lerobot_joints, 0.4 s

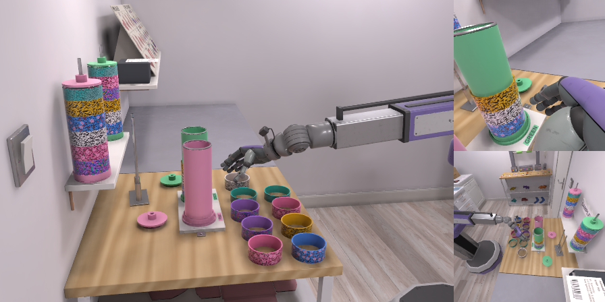R joints -1 84 182 -46 -41 119, 889 -59 118, 72 17 -67, 22 -97 0, 93, tips 15 -7 122, 21 101 120, 4 102 123, -12 103 120, -29 100 100. Torso joints 593. Base. Camera 1061 1104 611, -13 -93 -34, -99 14 0
{"j1.pos": -1.2, "j2.pos": 83.9, "j3.pos": 182.4, "j4.pos": -45.7, "j5.pos": -40.9, "j6.pos": 119.0, "grip.pos": 100, "thumb_x.pos": 15.3, "thumb_y.pos": -7.3, "thumb_z.pos": 122.2, "index_x.pos": 20.9, "index_y.pos": 101.0, "index_z.pos": 119.5, "middle_x.pos": 4.0, "middle_y.pos": 102.1, "middle_z.pos": 122.8, "ring_x.pos": -12.4, "ring_y.pos": 102.8, "ring_z.pos": 119.5, "little_x.pos": -28.5, "little_y.pos": 99.6, "little_z.pos": 99.5, "t1.pos": 593.0, "forward.pos": 0.0, "left.pos": 0.0, "turn_left.pos": 0.0}

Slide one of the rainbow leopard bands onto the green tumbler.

{"j1.pos": -9.2, "j2.pos": 81.5, "j3.pos": 135.2, "j4.pos": -51.7, "j5.pos": -45.1, "j6.pos": 128.1, "grip.pos": 100, "thumb_x.pos": 15.4, "thumb_y.pos": -7.2, "thumb_z.pos": 122.2, "index_x.pos": 20.9, "index_y.pos": 101.7, "index_z.pos": 120.0, "middle_x.pos": 4.0, "middle_y.pos": 102.3, "middle_z.pos": 122.7, "ring_x.pos": -12.3, "ring_y.pos": 103.0, "ring_z.pos": 119.5, "little_x.pos": -28.4, "little_y.pos": 99.9, "little_z.pos": 99.8, "t1.pos": 593.0, "forward.pos": 0.0, "left.pos": -0.1, "turn_left.pos": 0.0}
